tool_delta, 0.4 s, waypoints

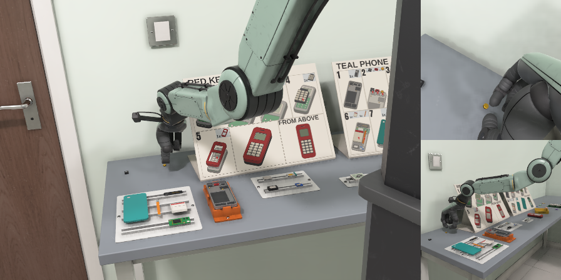R -169 522 1174, -11 99 -1, -11 0 99, 5, tips 22 39 129, 24 74 131, 8 52 90, -13 49 79. Base. Camera 1350, -2 37 93, 100 6 0

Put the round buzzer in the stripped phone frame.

R501515502500500500499t500500500i500500500m500500500r500500500
